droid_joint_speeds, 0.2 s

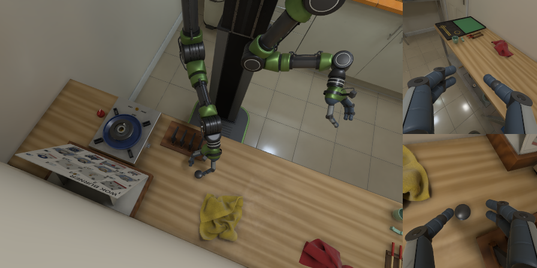R joints -34 6 76 -4 -35 127, 569 11 72, 57 -30 -77, -30 -94 15, 58, tips 0 -38 146, 12 37 146, -12 37 147. L joints 94 -26 137 65 -98 43, 240 518 309, 53 63 -57, 76 -65 0, 50, tips 0 34 145, 12 -33 147, -12 -33 147. Torso joints 814. Base. Camera 866 75 1190, -38 -9 -92, -33 94 4

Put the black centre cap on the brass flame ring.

[-0.07, 0.08, -0.22, -0.13, 0.16, 0.11, 0.53, 0.000, 0.000, 0.000, 0.000, 0.000, 0.000, 0.000, 0.000, 0.000, 0.01, 0.00, 0.00, 0.00, 0.00, 0.00, 0.61, 0.000, 0.000, 0.000, 0.000, 0.000, 0.000, 0.000, 0.000, 0.000, 0.000, 0.000, 0.000, 0.00]
